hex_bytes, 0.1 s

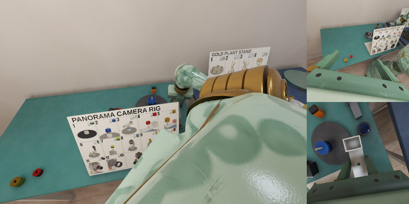R 121 498 403, -4 99 12, 100 5 -7, 40. L -542 208 -70, 23 65 72, 94 2 -33, 110. Base. Head -54 50. Camera 633, 0 77 64, 100 0 0

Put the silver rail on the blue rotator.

8356E97EB7B8846882BAD800800800800800800000800800800800800
